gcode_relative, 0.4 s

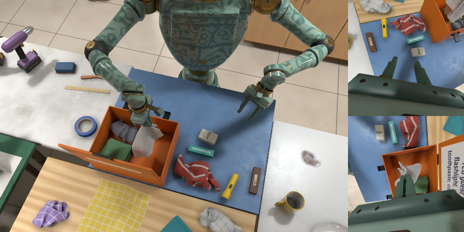R 529 -207 303, 3 17 -98, 98 -17 0, 4. L 431 189 221, 41 -42 -81, -70 -71 1, 46. Base. Camera 1069 -60 1368, -47 -4 -88, -5 100 -2

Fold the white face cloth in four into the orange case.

T1 G91 G1 X-14.1 Y7.8 Z62.8 A0.2 B0.1 C2.1 S2.4
T2 G91 G1 X-7.9 Y-14.0 Z13.8 A-5.3 B-5.6 C-11.7 S45.7
